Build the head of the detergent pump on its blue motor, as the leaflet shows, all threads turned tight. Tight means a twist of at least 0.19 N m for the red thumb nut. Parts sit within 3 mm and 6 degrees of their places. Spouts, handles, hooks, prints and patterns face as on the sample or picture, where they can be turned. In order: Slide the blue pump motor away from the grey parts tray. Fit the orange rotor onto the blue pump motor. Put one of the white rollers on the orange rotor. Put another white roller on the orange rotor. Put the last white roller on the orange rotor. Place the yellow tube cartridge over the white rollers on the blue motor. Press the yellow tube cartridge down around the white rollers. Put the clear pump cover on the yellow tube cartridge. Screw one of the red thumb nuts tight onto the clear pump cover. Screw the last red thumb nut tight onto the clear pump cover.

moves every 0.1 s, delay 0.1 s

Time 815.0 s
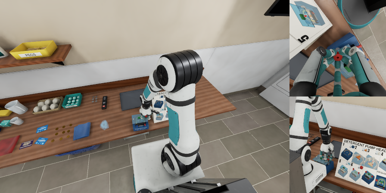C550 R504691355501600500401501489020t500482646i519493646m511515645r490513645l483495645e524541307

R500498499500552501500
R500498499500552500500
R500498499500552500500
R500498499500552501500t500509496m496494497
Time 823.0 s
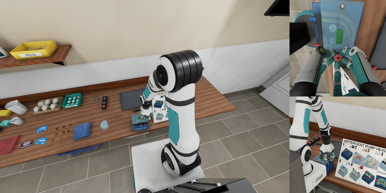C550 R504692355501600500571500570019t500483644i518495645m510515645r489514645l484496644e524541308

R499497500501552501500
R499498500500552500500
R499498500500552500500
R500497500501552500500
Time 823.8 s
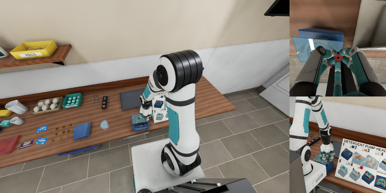C550 R504692355500600500574500433020t500483645i519495646m511515645r490514645l484496644e525541307

R500498500500517500500i500500499r499500500
R501498500500501500500i500500499m500500499r499500499
R501497499500485500500t500499500i501500500m500500499r499500499l499499500
R501497499500471500500t500498500m500500499r499501499l498499500
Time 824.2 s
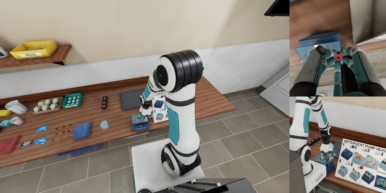C550 R504691355500600500562500422024t500482645i521494645m512517646r488516645l482496645e525541307

R501498499500459500500l499499500
R502499499500451500500m500500499
R502500499500448500500
R501500500500448500500
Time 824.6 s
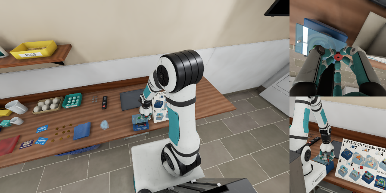C550 R504691355500600500596500474026t500480645i521494646m512518645r488517644l481495644e525541307

R501499499500448500500
R501499499500448500500
R501499500500448500500m500500501r502500500
R501499500499448500500
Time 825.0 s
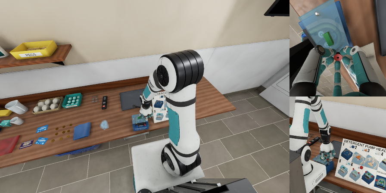C550 R504691355500600501587499549027t500480645i521494646m513518645r487517645l481495645e525541307

R502499499499448500500
R502500500500449500500r502499500
R501500500500449500500
R501499499500448500500
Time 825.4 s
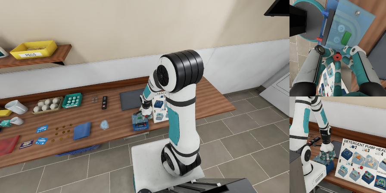C550 R504691355500600500529500596026t500480645i521494646m513518646r488517645l481494645e525541307

R501499499500448500500
R501499499500448500500l501502499
R501499499500448500500r500500499
R501499500500448500500
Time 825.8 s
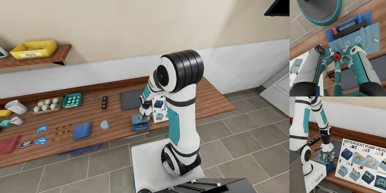C550 R504691355500600500453500588026t500480645i521494646m513518646r488517645l480494645e525541307

R501500500500448500500
R501500499500448500500
R501499499500448500500
R501499500500448500500
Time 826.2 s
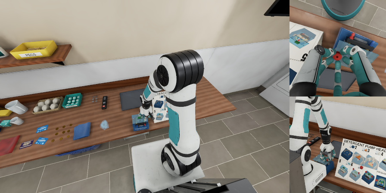C550 R504691355500600500405500530026t500479645i521494646m513518646r488517644l480494644e525541307

R501499499500448500500
R501499499500448500500
R501499499500448500500t500501499
R501500499500448500500
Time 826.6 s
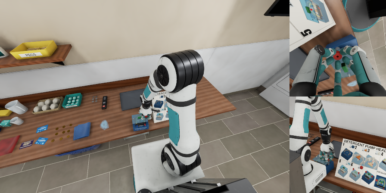C550 R504691355500600500411500454026t500479645i521494646m513518646r488517644l481495644e525541307

R501501499500448500500
R501502500500449500500t500495502i501499501m501501501r498503502l497497502
R501501500500455500500i497500501m499498501r500500502l500498502
R501500499500464500500i494501501m498497501r502497502l504500502
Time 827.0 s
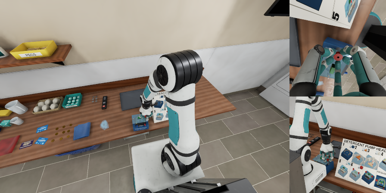C550 R504692355500600500467500406029t500477645i522494646m513518646r487518645l480494645e525541308

R501499499501478500500i495501500m497496500r505493501
Ri500499499m497495499r503496500
R501499500500499500500i496500498m499498499r501498499l501501499
Rt500506498i488503495m494492495r505493495l508503495
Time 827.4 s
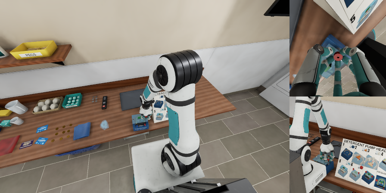C550 R504692355500600500493500400026t500475646i521495647m511516647r490514647l483494647e524541308

R501499500t500511495i481505490m490486490r509487490l515505491
Rt500513494i478506488m488483488r512484488l518506489
R501499500501504500500t500508496l518506489
R501498501501515500500i479506488
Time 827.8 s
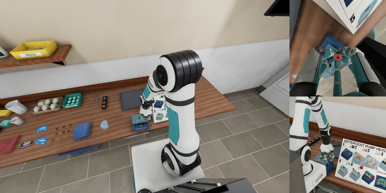C550 R504692355501600500492500400019t500481644i518495647m510514646r490512646l484495646e524541308

R500498501500529501500
R501498501500541501500r511486489
R501498501500549500500m488486489
R501498500501552500500
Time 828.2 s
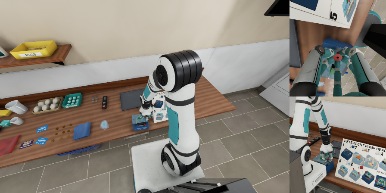C550 R504692355500600500448500414019t500481644i518495647m510514646r490512646l484495646e524541308

R501498500501553500500
R501498500500552501500
R501498499500552501500
R501498499500552500500
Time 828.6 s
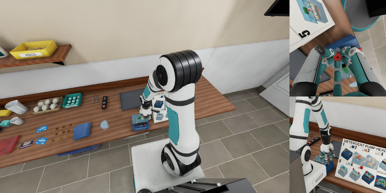C550 R504692355500600500403500476019t500481644i518495647m510514646r490512645l484495646e524541308

R501498499500552500500r512487490l519505489
R501498499500552500500
R501498498501552500500
R501499498501551500500
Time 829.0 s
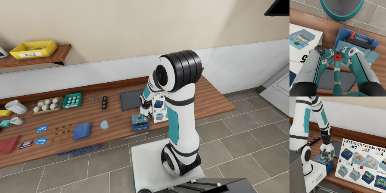C550 R504692355501600500414501551019t500480644i518495647m510513646r490512646l484494646e524541308

R501499498500551501500
R500498498500552501500
R500499498500552500500
R500499498500552500500
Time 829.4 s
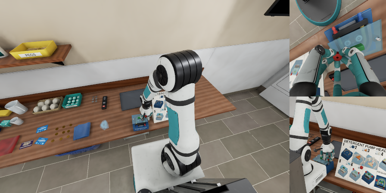C550 R504692355500600500473500596019t500481644i518495646m509514646r489512646l483494646e524541308

R500498498500552501500
R499499498501552501500m489487490r513487489l520505488
R499499498501552500500
R499498498500552500500
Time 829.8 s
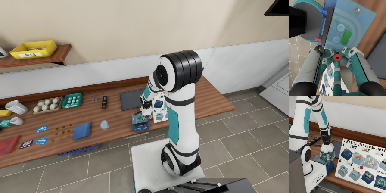C550 R504692355500600500548499587019t500481644i517496646m509514646r489512646l483495646e524541308

R499499499500550501500
R499499499500548501500m489486490l521505487
R499498499501547500500r513486488l520504487
R498499499501547500500t500506497m488486489l521503487
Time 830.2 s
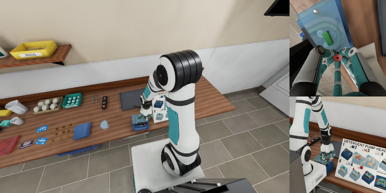C550 R504692355500600500595500532019t500481644i517495646m510514646r491513646l483497646e524541308

R498499500500546501500i481508488m486487489l521501488
R499498500500544501500i481509488m484488489r509483489l521499488
R499498500501541500500i482511488m483489489r508483489l521497488
R499499500501537500500i482512488r507483489l521496488
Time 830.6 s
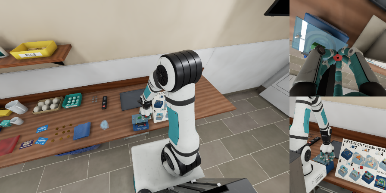C550 R504692355500600500594500467020t500481644i517492646m513513646r493515646l483499645e524541308

R499498501500533501500i482513488m482489489r506482489l522495488
R499498501500528501500i483515488m481489488r504481489
R499499500500521500500i484517488r502479489
R499498500500511500500i486519488r500478489
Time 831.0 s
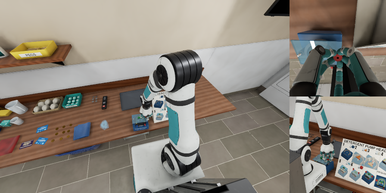C550 R504692355500600500571500430019t500481644i515490646m511513646r496516645l484497645e524541308

Ri486520488r499478489l521495488
Rr498477489
Rl522494488
R501499499500500500500r497476489
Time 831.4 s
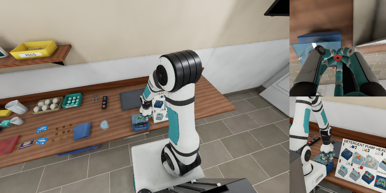C550 R504692355500600500567500426019t500481644i515491646m511513646r495516645l484497645e524541308

Rm483490489l522494488
Ri487520488r498477489
hold
R501499499500500500500l522495488
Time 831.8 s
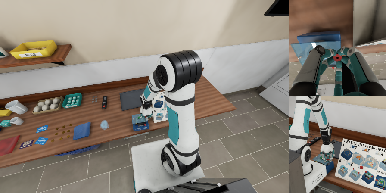C550 R504692355500600500568499426019t500481644i515491646m510513646r494515645l483495645e524541308

Ri486519489
hold
hold
R501499499500500500500
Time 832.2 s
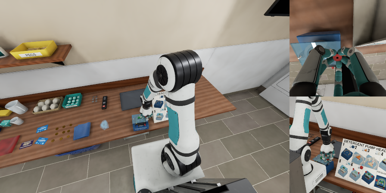C550 R504692355501600500568499427019t500481644i516492646m509513645r494515645l483494646e524541308

hold
Rt500507496m486490491
hold
Rt500506497i487515491m490491493r500481491l520499490
